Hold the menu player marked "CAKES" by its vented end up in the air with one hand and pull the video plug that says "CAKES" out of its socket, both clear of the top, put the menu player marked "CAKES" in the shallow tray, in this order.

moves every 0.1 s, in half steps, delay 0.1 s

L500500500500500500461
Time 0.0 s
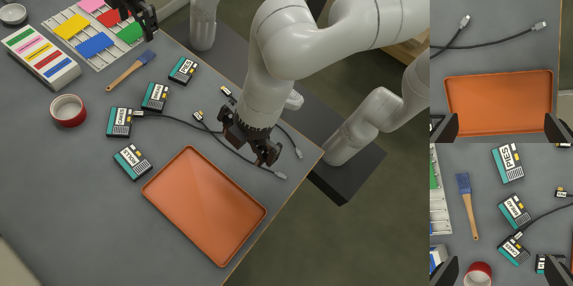C563 R464634390500600500570500428085e489549465 L527645318500600500570500428085e603552332

R498506497500498500500 L495500503503496501500
R495514489498492501500 L488502511506488501500
R491524480498488501500 L481504518508478504500
R488532472497484502500 L475504524511472505500
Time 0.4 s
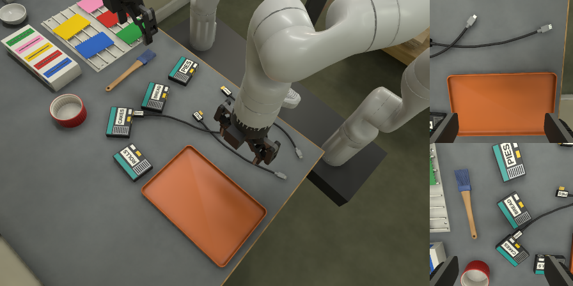C563 R463637388499600499572500431085e488550464 L525646320499600503574502433085e602552331

R485542467496480501500 L472506526513468505500
R481544462494476502500 L469506526516466506500
R480546460495476503500 L469506526514466507500
R481544462493476504500 L470504527514468507500
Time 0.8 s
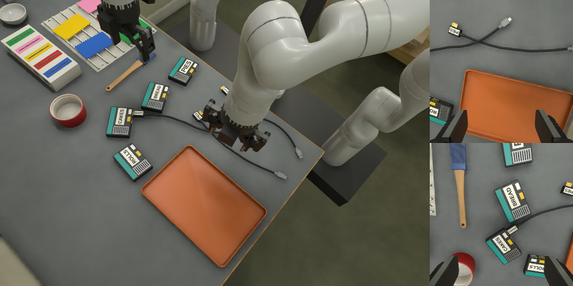C563 R460646381499600496583499444085e481552459 L519647326493599512588511455063e600552330

R481546462494476502500 L470504527514468507500
R481546462494476502500 L470506527514466507500
R480546460492476503500 L470506527514466507500
R483546461493476504500 L470502527514466507500
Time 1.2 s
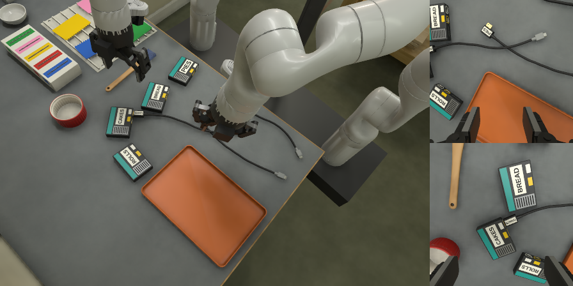C563 R455656372499600492592498460085e472555454 L512648332485597520596519480046e600553330

R481546462495478503500e445528477 L469502526514466507500
R481546462494478502500e429536481 L469504526514466507500
R477546462492478503500e426542483 L469504526514468507500
R482546459493476504500e424548481 L470504527514468507500
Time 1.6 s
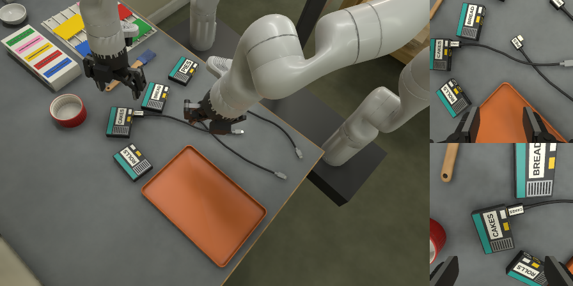C563 R451668362499599487598498479085e456564447 L504649338473593525596524512046e600552331

R482544464495478503500e432550481 L470504527514466507500
R483540468494480502500e442548482 L470506527514466507500
R486532473496484501500e454540485 L471504525513466505500
R491524480497488502500e468530488 L471504525513468505500
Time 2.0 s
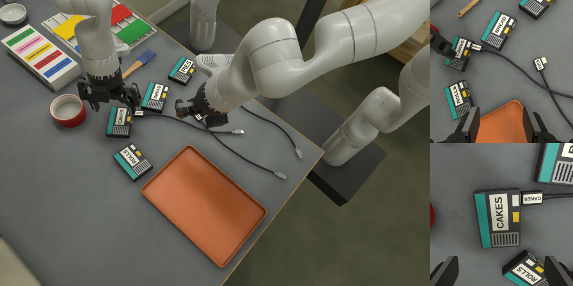C563 R448676356500599484600499493085e445572444 L498651344464589527590525535046e600552333

R495514489e482518495 L476502521512472507500
R499504496498498501500 L481502515509478506500
R500500500 L488500511505488504500
hold
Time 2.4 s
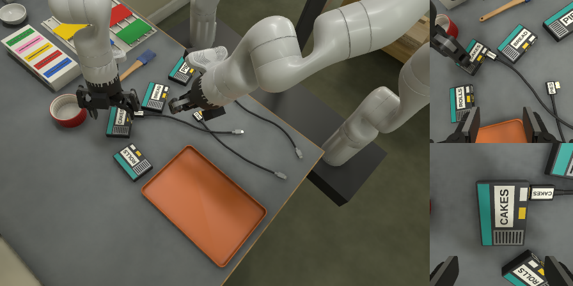C563 R447678353500598483600500498085e440577442 L493651348456586526580525554046e601551335

hold
hold
R500504500 L498500501501498502500
R501522497e484516494 L495500506504492502500
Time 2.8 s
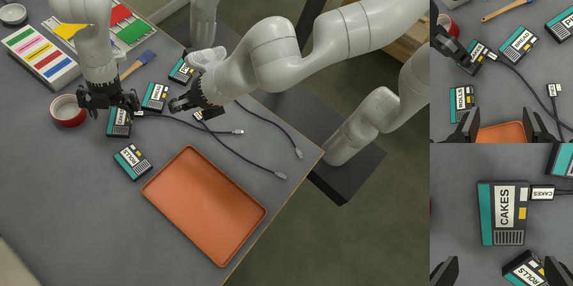C563 R447678353499598482600500497085e440577442 L493651348455585526580525555046e601551335

R503542493e471534486 L488502511506486501500
R502554492 L480504516507478503500
R502552489 L476504521511472505500
R502546492 L475502524512470507500
